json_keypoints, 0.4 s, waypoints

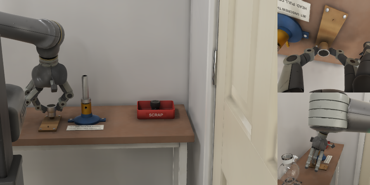R 522 -139 53, 31 4 -95, -15 99 0, 28, tips 0 -27 175, 30 116 164, 0 24 177, -30 111 168. Camera -972 -257 570, 95 -11 -31, -12 -99 -1
{"arm": {"points": [484.9, -143.8, 166.8, 525.9, -162.5, 53.0, 518.9, -114.9, 52.9], "thumb": [0.0, -27.2, 174.7], "index": [30.3, 116.4, 163.8], "middle": [0.0, 24.3, 176.8], "ring": [-30.3, 110.8, 168.3]}}

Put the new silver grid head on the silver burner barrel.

{"arm": {"points": [485.5, -153.9, 226.2, 525.4, -166.7, 112.6, 519.0, -134.0, 111.5], "thumb": [0.0, 5.4, 160.0], "index": [30.3, 103.7, 172.3], "middle": [0.0, -22.5, 150.7], "ring": [-30.3, 109.1, 169.1]}}
